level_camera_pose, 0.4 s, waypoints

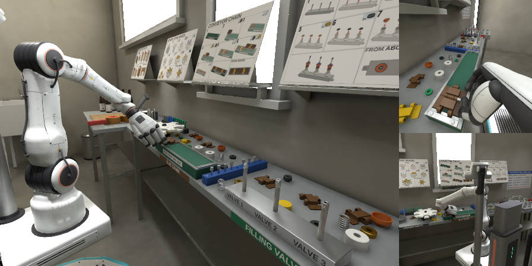R -174 319 1010, 46 84 28, 53 0 -85, 8, tips 23 46 154, 25 88 156, 9 62 105, -14 57 94, -30 56 85. Base. Camera 364, 0 25 97, 100 -1 0
R456580502546584528553500415008t500500500i500500500m500500500r500500500l500500500 B500500500

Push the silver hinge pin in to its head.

R455580502546584529553500415008t502499502m500501500
